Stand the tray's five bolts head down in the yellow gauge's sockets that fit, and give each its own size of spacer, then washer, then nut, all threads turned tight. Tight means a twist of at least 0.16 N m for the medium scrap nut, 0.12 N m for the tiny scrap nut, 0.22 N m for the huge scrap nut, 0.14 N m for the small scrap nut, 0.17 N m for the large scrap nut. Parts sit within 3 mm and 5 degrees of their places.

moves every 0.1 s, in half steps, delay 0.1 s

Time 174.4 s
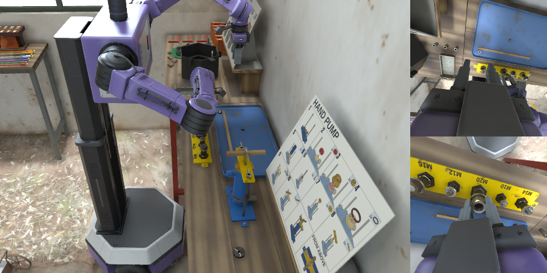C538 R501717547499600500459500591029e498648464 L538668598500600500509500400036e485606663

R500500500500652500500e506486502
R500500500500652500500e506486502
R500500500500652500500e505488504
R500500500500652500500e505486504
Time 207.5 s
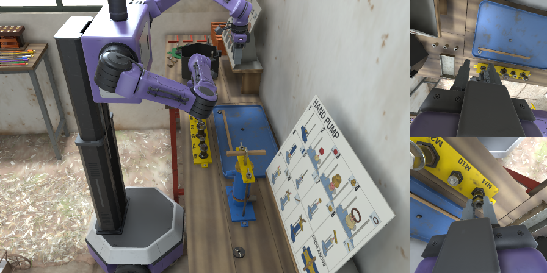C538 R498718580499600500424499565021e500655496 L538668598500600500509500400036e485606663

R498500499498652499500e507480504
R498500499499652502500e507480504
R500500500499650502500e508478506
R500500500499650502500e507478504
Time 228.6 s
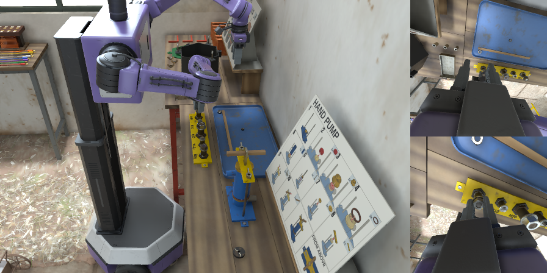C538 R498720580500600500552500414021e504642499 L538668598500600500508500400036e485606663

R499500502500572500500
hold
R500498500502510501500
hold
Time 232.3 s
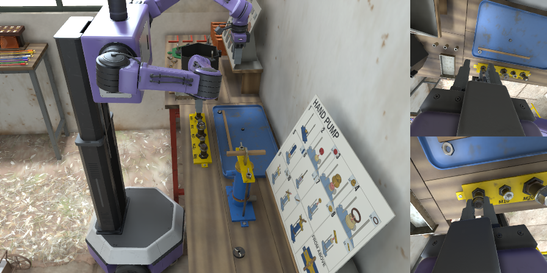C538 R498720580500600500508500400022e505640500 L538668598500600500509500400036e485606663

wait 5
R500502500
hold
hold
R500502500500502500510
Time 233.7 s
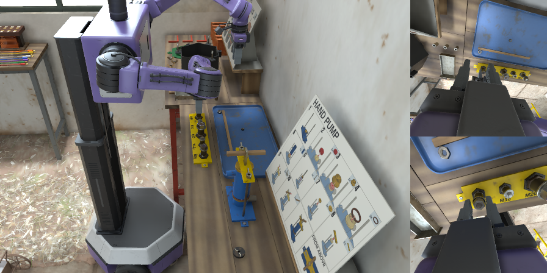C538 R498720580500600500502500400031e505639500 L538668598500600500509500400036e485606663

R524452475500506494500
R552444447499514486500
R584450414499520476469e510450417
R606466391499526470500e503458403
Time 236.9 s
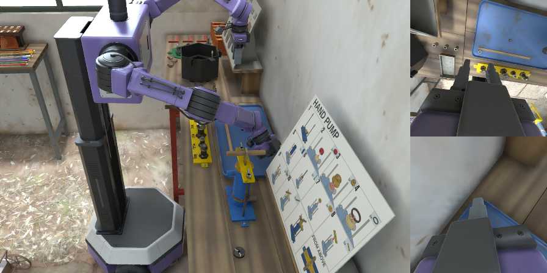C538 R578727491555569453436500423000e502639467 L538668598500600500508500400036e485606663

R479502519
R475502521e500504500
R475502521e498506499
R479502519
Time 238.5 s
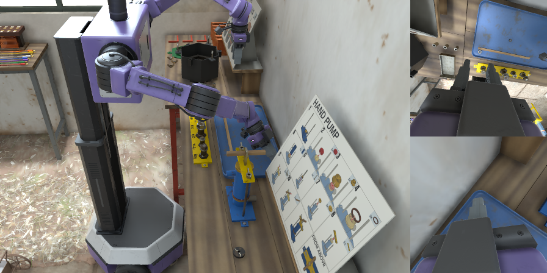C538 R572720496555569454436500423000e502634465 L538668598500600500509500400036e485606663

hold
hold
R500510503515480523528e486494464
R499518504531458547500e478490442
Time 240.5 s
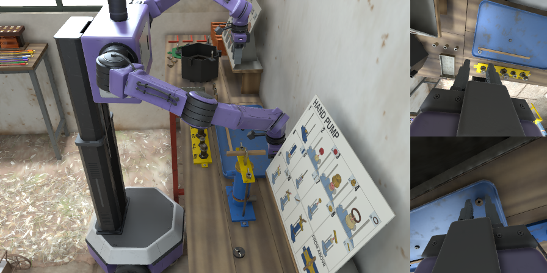C538 R571730497510599499486500401028e499639461 L538668598500600500509500400036e485606663

hold
R500502500498500499472
R500500500
hold
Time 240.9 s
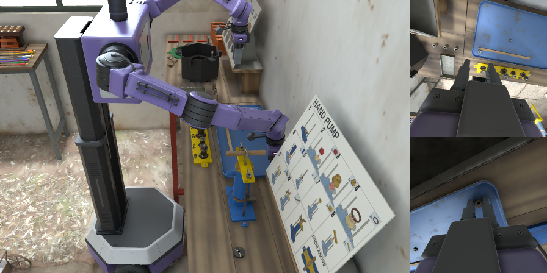C538 R571731497510599498486500401016e499640461 L538668598500600500509500400036e485606663

hold
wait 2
R488484511500484500500
R475468523500462500500
R449456548500424500500e485478461
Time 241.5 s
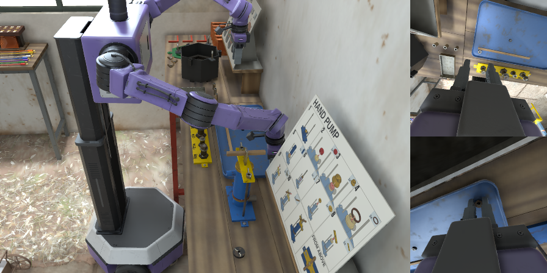C538 R570730498511599498490500400016e499639461 L539668598500600500509500400036e485606663

R425452570500390500500e482480459
R408454587500364500500e481486460
R401456592499352502500e486488473
R399460595499348502500e493494486
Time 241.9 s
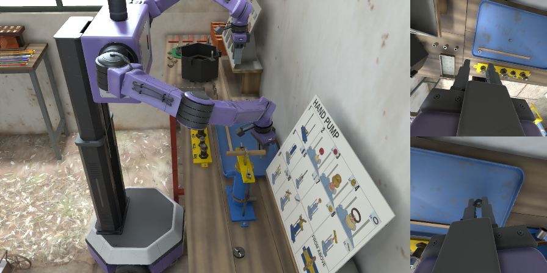C538 R559722510510599505550499413016e496636455 L538668598500600500508500400036e485606663

R399462595499348502500e500498500
R396466595499348502500e505502510
R394470594499348502500e510504519
R394472594499348502500e515504529
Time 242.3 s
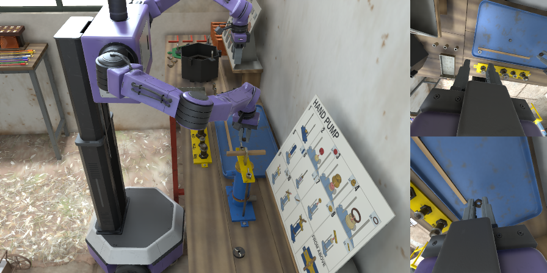C538 R542716525503599510598499483016e496635453 L538668598500600500509500400036e485606663

R397474591500348500500e519510540
R397476591502348501500e523510551
R398482589499348502500e525512560
R398486589499348502500e526516572
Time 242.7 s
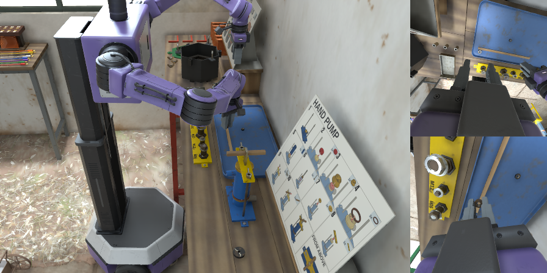C538 R525711541494599508576499565016e499636459 L538668598500600500509500400036e485606662

R399492588500348500500e525518584
R401502589500350500500e520528591
R405516584500356500500e515534594
R425532567500384500500e505542580
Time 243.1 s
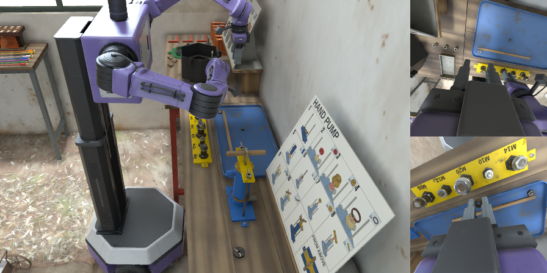C538 R508711556490599500499500600016e503639472 L538668598500600500508500400036e485606662

R448540545502420501500
R472534524502458501500
hold
hold
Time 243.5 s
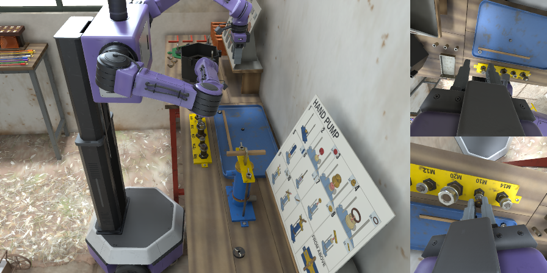C538 R500716564490599495455500589016e504645483 L538668598500600500509500400036e485606663

R500502500500498500500
R500500500
hold
hold
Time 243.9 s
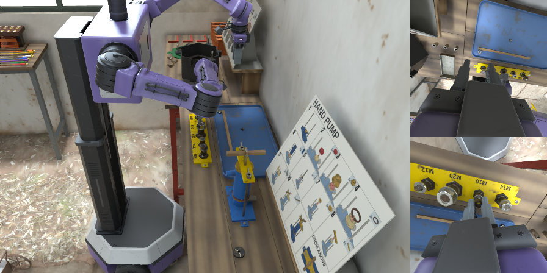C538 R500717564490599496454499589016e504646484 L538668598500600500508500400036e485606663

R500506500
R500514497
R500518497
R500518497
R500512500
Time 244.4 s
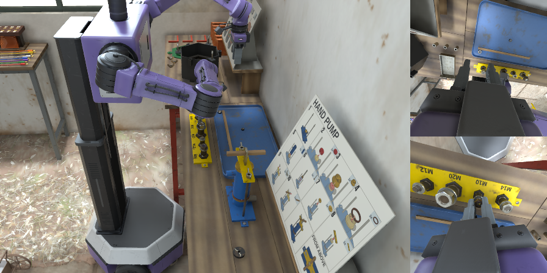C538 R500719563490599495453499589016e503646484 L538668598500600500509500400036e485606663

R500506500500508500500
R500502500500544500500e499502492
R500502500503586500500
R500502500503618500500e499494476
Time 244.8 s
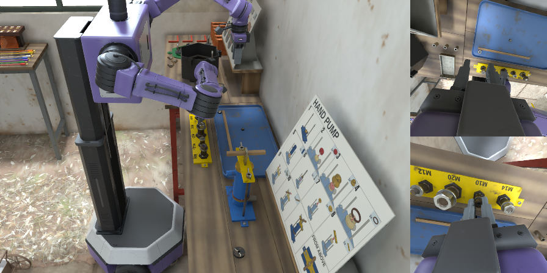C538 R500720563490599496459500591016e503647484 L538668598500600500509500400036e485606663

R500502500502632501500e499490476
R500502500500636500500e500490479
R500502500500636500500
R502502501500636500500e501486483
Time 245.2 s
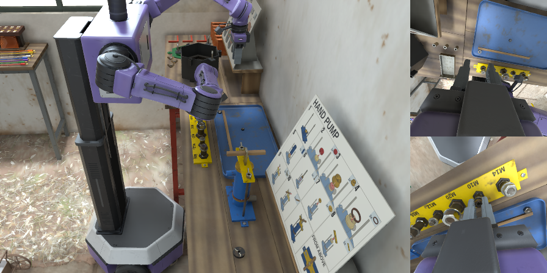C538 R500720563490599504528499596016e503645480 L538668598500600500509500400036e485606663

R502502501502636501500e500488487
R502502501502636501500e501490490
R502502501503636500500e501490496
R502502501500636500500
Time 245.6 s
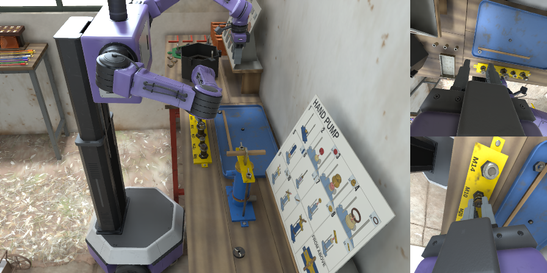C538 R500720563496599510588499548016e503643477 L538668598500600500509500400036e485606663

R502502501500636500500e505486507
R502502501500636500500
R502502501501636498500e504492517
R502502501503636500500
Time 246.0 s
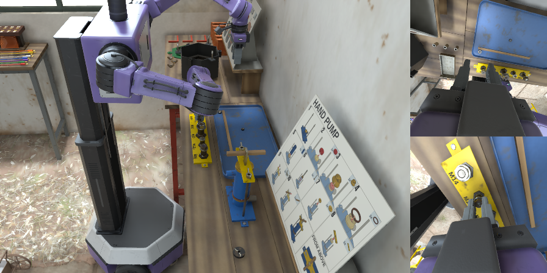C538 R500720563504599510596499472016e504640478 L538668598500600500509500400036e485606663

R500502500501630498500e505490525
R503502500503594500500
hold
hold
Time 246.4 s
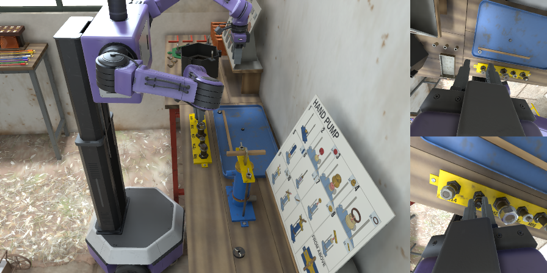C538 R500720563510599505553498415016e505638482 L538668598500600500509500400036e485606663

hold
hold
R502500501
R502500501498500499510
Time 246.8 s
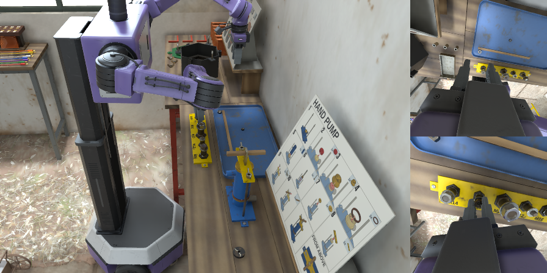C538 R500720563510599504547499411016e505638482 L538668598500600500508500400036e485606663

hold
hold
hold
R498500499500474500500
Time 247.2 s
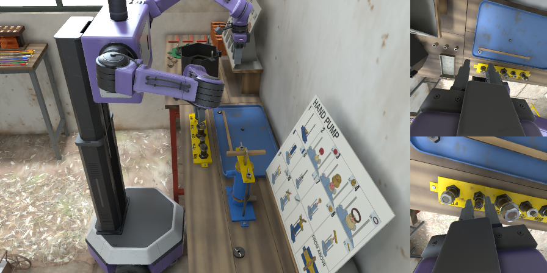C538 R500720564511599504546498411026e505638483 L538668598500600500509500400036e485606663

R498500499499430502500e496512483
R500500500497390503500
R500500500497366503500e494518476
R500500500496358502500e496514480
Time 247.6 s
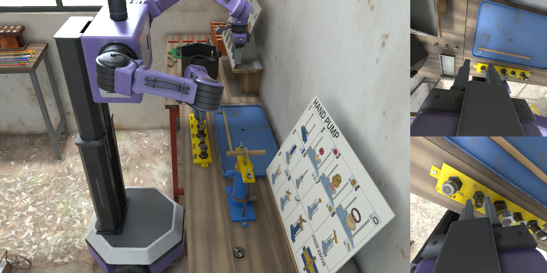C538 R500720563507600507577498437026e505639481 L538668598500600500509500400036e485606663

R500500500496354502500e495518488
R500500500494354500500
R500500500494354500500e497514503
R500500500496354499500
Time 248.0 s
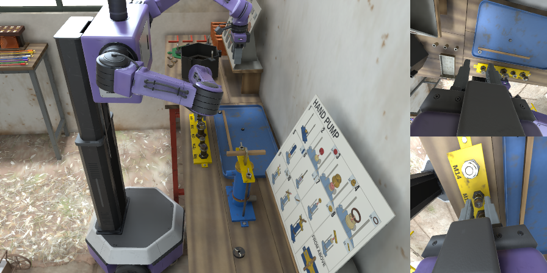C538 R500720563500600507599499515026e504641479 L538668598500600500509500400036e485606663

R498500499496354499500e498516506
R498500499497354497500e498516509
R500500500497356497500e497518510
R500500500498356496500
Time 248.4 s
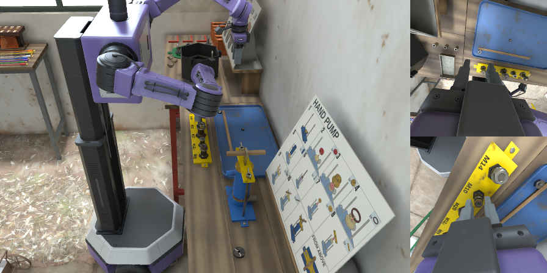C538 R500720563496600503555499584026e504643480 L538668598500600500509500400036e485606663

R500500500498354496500e497516510
R500500500498354496500
R500500500500354497500e495520503
R500500500501356496500
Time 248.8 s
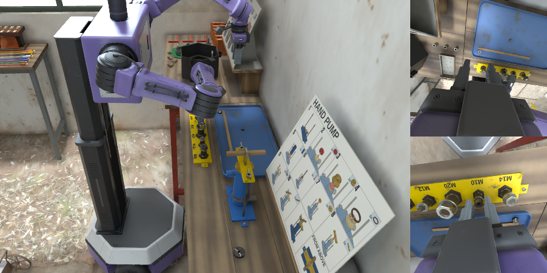C538 R500720563497600499475500597026e503646482 L538668598500600500508500400036e485606663

R500500500503356497500e493522496
R500500500503354497500e492522494
R500500500501354498500
R500500500501380498500e494516492
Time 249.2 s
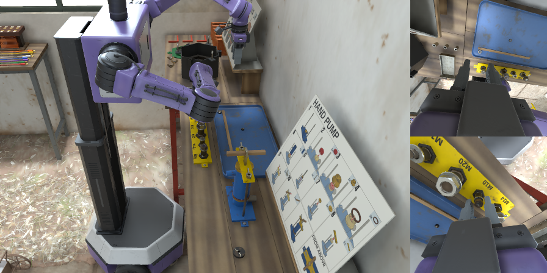C538 R500720563500600499411500546026e502649482 L538668598500600500508500400036e485606663

R500500500501424498500
R498500499502466501474
hold
R500500500500498500500
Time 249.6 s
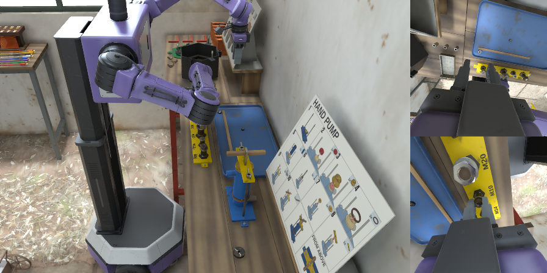C538 R500720563500600500400500504016e502651481 L538668598500600500509500400036e485606663

hold
R500500500500526500500
R500500500500574500500e503492500
R500500500500616500500
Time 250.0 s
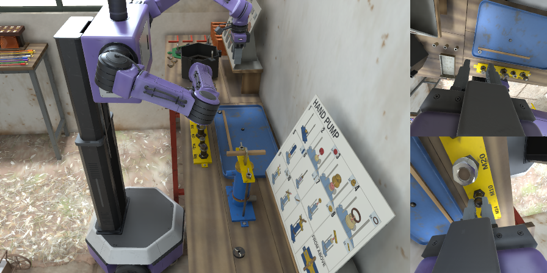C538 R500720563500600500401500511016e502651481 L538668598500600500509500400036e485606663

R500500500500640500500e505488504
R500500500501648498500
R500500500501650498500e504488501
R500500500501652498500
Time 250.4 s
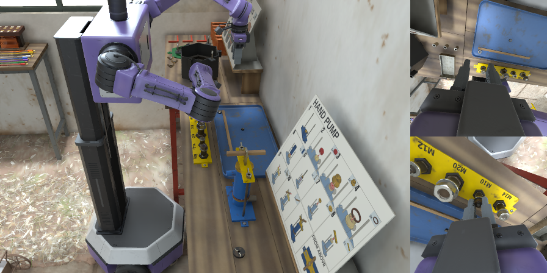C538 R500720563500600500437501578016e503648482 L538668598500600500509500400036e485606663

R500500500501652498500e505488504
R500500500501652498500
R502500501503652500500e504484501
R502500501503652500500e505482504
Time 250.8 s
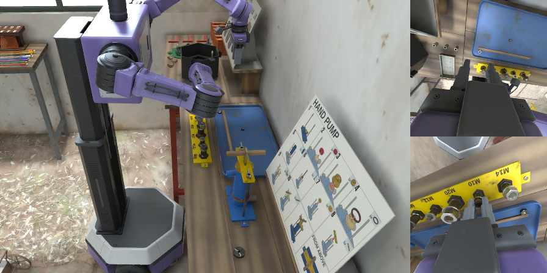C538 R500720563500600500519500598016e504645482 L538668598500600500509500400036e485606663

R502500501503652500500e503486505
R502500501500652500500e505482507
R502500501500652500500e505482507
R502500501500650500500e505482507
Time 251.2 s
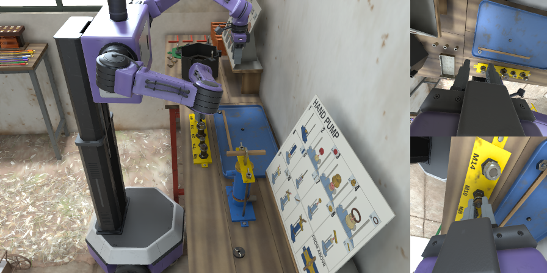C538 R500720563500600500588500548016e504642483 L538668598500600500508500400036e485606663

R502500501501650498500e503484505
R502500501501652498500
R502500501501652498500e505476507
R502500501501652498500e505476507
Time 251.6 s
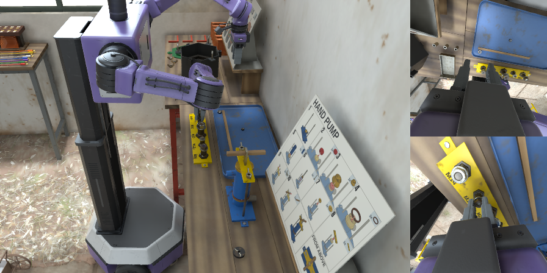C538 R500720563500600500593500464016e505639484 L538668598500600500509500400036e485606663

R502500501501652498500e503480505
R502500501501652498500e503478505
R503500500501652498500e503478505
R503500500501650498500
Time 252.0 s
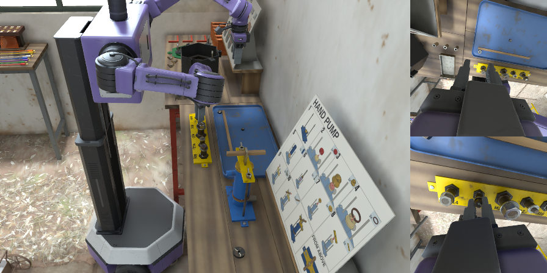C538 R500720563500600500542500409016e506636485 L538668598500600500509500400036e485606663

R503500500500650500500e502478510
R502500501500626500500
R500500500500580500500
hold
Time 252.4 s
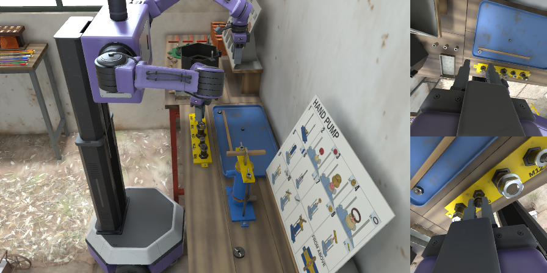C538 R500721563500600499455499411016e506632487 L538668598500600500509500400036e485606663

hold
hold
hold
R500500500501500498510
hold
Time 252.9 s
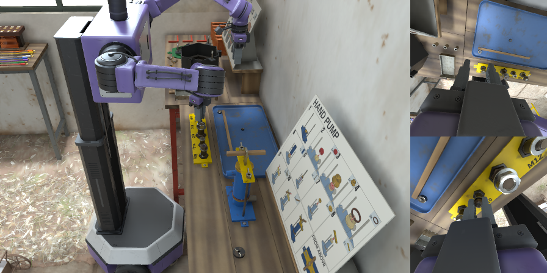C538 R500721563500600500447500415016e506631488 L538668598500600500508500400036e485606663

hold
hold
R500500500500492500500
R500500500499452502500e500510494
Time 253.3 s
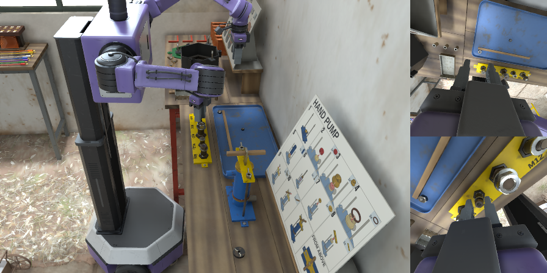C538 R500721563501600500447501415026e506631487 L538668598500600500509500400036e485606663

R500500500499404502500e498522493
R500500500499370502500
R500500500500354500500e498522487
R501500498498350499500e496526489
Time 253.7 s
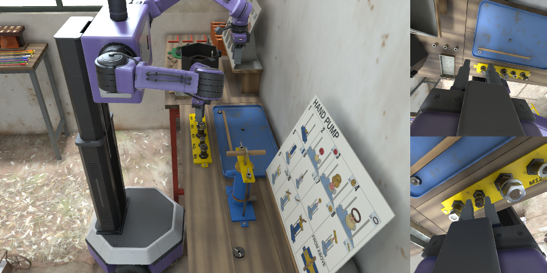C538 R500721564500600500486500401026e506633486 L538668598500600500509500400036e485606663

R498500499500348500500
R500500500498348499500e496524492
R500500500500348500500e496522492
R500500500498348499500e495526493
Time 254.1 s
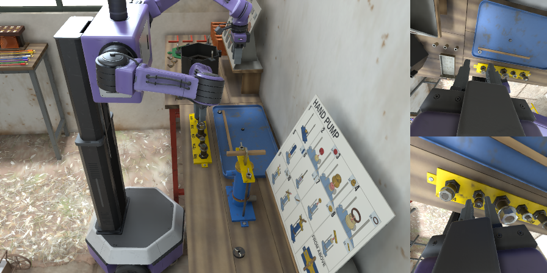C538 R500721563500600500567500425026e506637485 L538668598500600500509500400036e485606663

R500500500500350500500
R500500500500350500500e495520493
R500500500500350500500e495520493
R498500499498348499500e495522493
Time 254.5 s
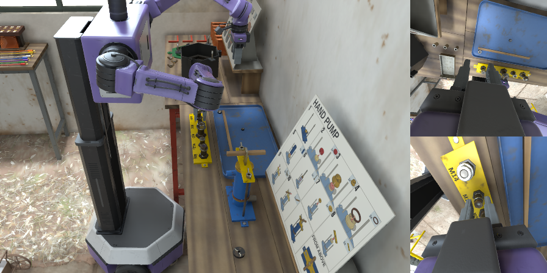C538 R500721564500600500600500503026e505640484 L538668598500600500509500400036e485606663

R500500500498348499500e495520493
R500500500498348499500e495518496
R500500500500348500500e494520495
R500500500500348500500e494520495
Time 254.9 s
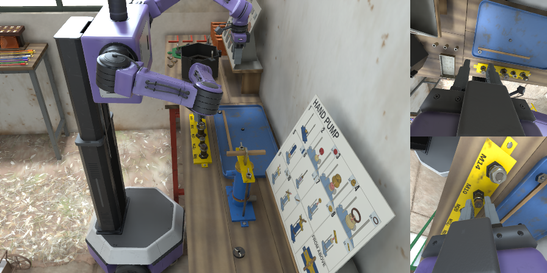C538 R500721563500600500562500578026e504644483 L538668598500600500509500400036e485606663

R500500500500348500500e494518495
R501500498498350499500e494518498
R500500500498350499500
R500500500500350500500e494518498
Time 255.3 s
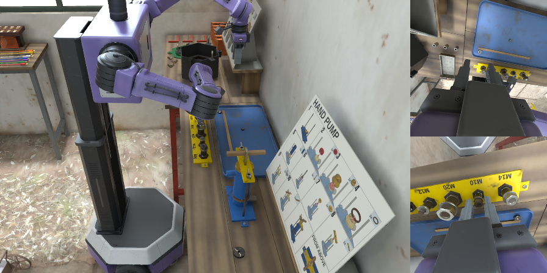C538 R500721564500600500480500598026e503647482 L538668598500600500509500400036e485606663

R498500499500348500500e494518495
R498500499500348500500e492520494
R500500500500356500500e494516498
R500500500500396500500
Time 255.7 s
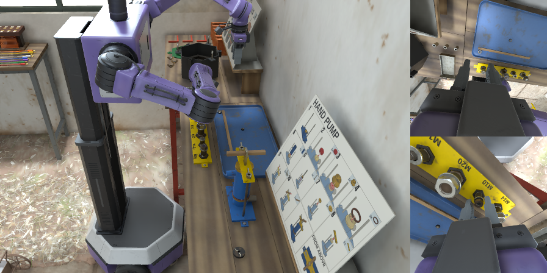C538 R500721563500600500412500548026e502650481 L538668598500600500508500400036e485606663

R500500500500444500474
hold
hold
hold
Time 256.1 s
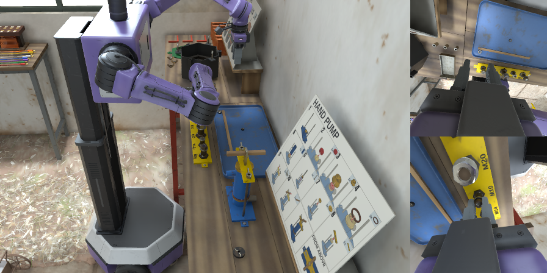C538 R500721563500600500400500504016e502651481 L538668598500600500509500400036e485606663

R500500500500508500500
R500500500500548500500e502498501
R500500500500596500500e503492503
R500500500500632500500e505488504
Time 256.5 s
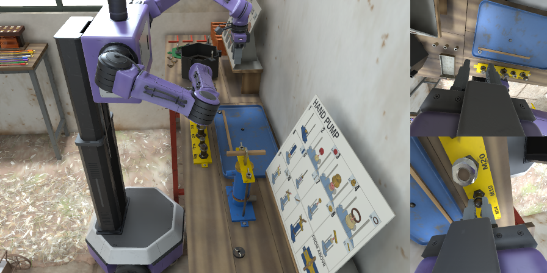C538 R500721563500600500401500511016e502651481 L538668598500600500509500400036e485606663

R500500500500646500500e506484502
R500500500500650500500e506484502
R500500500500650500500e506484502
R500500500500652500500e505486504
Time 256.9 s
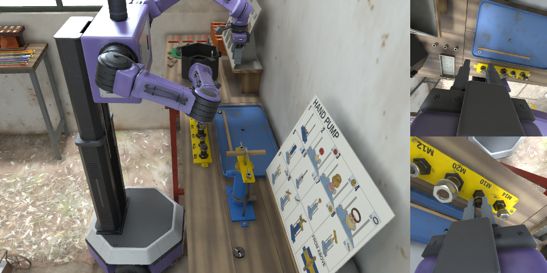C538 R500721563500600500437500578016e503649481 L538668598500600500509500400036e485606663

R500500500501652498500
R500500500501652498500e505484507
R500500500501650498500
R502500501500650500500e505484504
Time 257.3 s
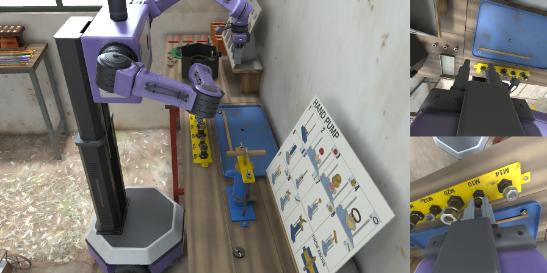C538 R500721563500600500519500598016e504645482 L538668598500600500508500400036e485606663

R502500501500652500500
R502500501500652500500e505482507
R502500501501652498500e505482504
R502500501501652498500e503486503
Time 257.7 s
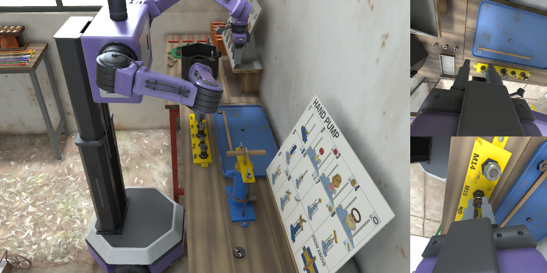C538 R500721563500600499587500549016e504642483 L538668598500600500508500400036e485606663

R502500501501652498500
R502500501501652498500e505478507
R502500501501652498500e505478504
R502500501501652498500e503482505
